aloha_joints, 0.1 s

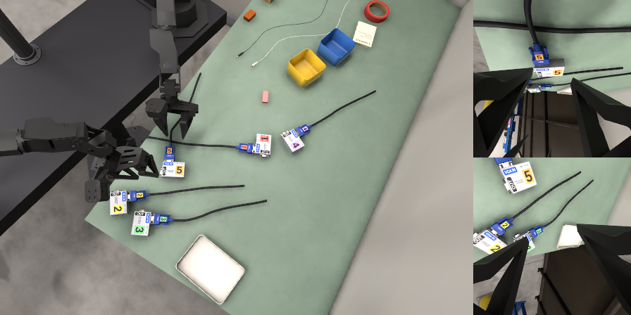R joints 51 22 76 -20 56 116, 452 -71 197, 50 17 -85, 70 50 51, 66. L joints 49 16 113 1 12 -21, 389 90 86, 41 -48 -77, 89 41 22, 52. Camera 732 -132 992, -16 30 -94, 78 63 7
[0.856, 0.280, 1.968, 0.018, 0.208, -0.372, 0.79, 0.895, 0.391, 1.326, -0.345, 0.974, 2.017, 0.99]

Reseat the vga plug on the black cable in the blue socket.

[0.880, 0.343, 1.859, 0.022, 0.336, -0.178, 0.79, 0.876, 0.373, 1.343, -0.358, 0.975, 1.995, 0.99]
